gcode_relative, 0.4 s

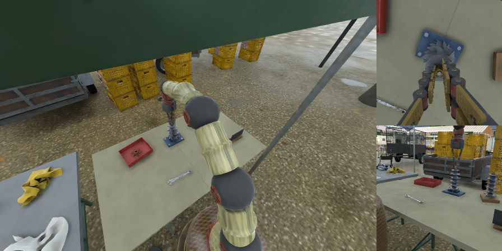R 743 124 212, 1 1 -100, 69 -73 0, 12. Base. Camera 59 173 859, 68 -18 -71, -25 -97 0

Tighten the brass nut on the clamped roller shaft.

G91 G1 X0.0 Y-0.6 Z0.2 A0.0 B0.0 C-3.8 S26.9
